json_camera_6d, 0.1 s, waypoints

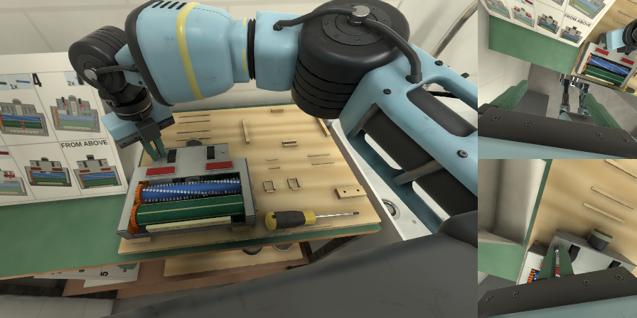R -189 -13 433, -1 63 78, 75 -51 42, 8. L -320 -12 136, 0 62 79, 98 -16 13, 110. Base. Head -12 52. Camera 411, 0 -62 -79
{"right": {"position": [-0.189, -0.013, 0.433], "rotation": [-0.664, -0.583, 0.468, 0.748, -0.511, 0.424], "gripper": 0.008}, "left": {"position": [-0.320, -0.012, 0.136], "rotation": [-0.209, -0.770, 0.603, 0.978, -0.164, 0.128], "gripper": 0.110}, "base": [0.000, 0.000, 0.000], "head": [-0.210, 0.907]}

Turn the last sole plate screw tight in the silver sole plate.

{"right": {"position": [-0.189, -0.013, 0.433], "rotation": [0.141, -0.767, 0.626, 0.990, 0.117, -0.081], "gripper": 0.000}, "left": {"position": [-0.321, -0.013, 0.136], "rotation": [-0.209, -0.770, 0.603, 0.978, -0.164, 0.128], "gripper": 0.110}, "base": [-0.001, 0.000, 0.000], "head": [-0.205, 0.906]}
